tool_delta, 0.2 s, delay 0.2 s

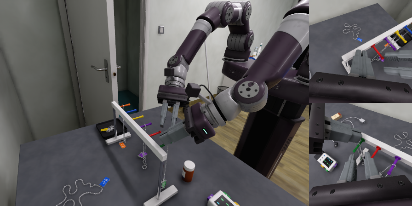R 57 270 406, -17 64 -75, -98 0 22, 22. L 47 269 336, -76 65 9, 12 0 99, 2. Base. Camera 1292, 3 44 90, 100 -6 0

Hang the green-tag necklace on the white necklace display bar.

R504500458500500500523 L500500500500500500501 B500500500
